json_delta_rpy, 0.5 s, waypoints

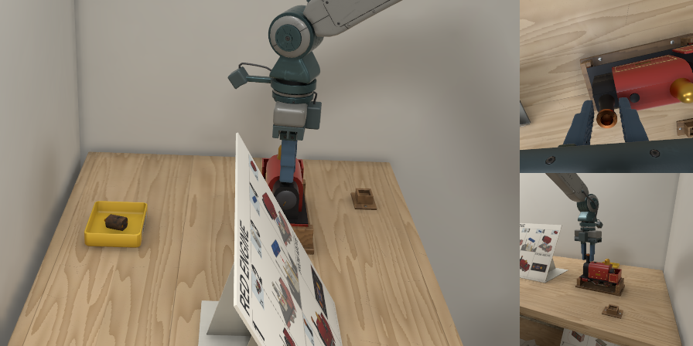R 473 -413 951, 0 0 -100, -45 -89 0, 29. Camera 975 747 1499, -33 -85 -40, -94 34 5

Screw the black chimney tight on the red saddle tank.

{"arm": {"position": {"x": 0.2, "y": 0.1, "z": 0.6}, "rotation": {"roll": 0.3, "pitch": 0.0, "yaw": 68.1}}}
